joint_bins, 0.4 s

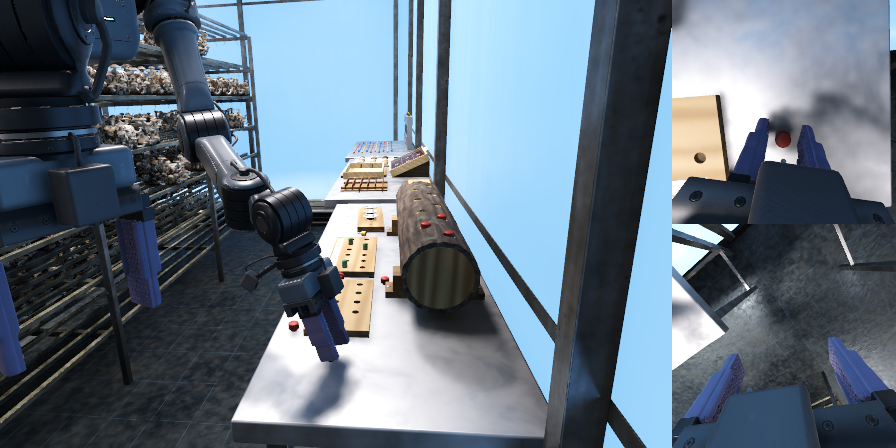R joints 90 41 -110 80 -71 3 130, 547 -304 232, 0 0 -100, 0 -100 0, 94. L joints 20 -9 -32 58 21 -63 22, 556 31 28, 34 5 -94, 15 -99 0, 34. Torso joints 639. Base. Camera 860 -460 381, -49 83 -28, 86 50 -4

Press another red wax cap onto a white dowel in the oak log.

128 128 128 128 128 128 128 255 128 128 128 127 128 129 128 1 128 128 128 128
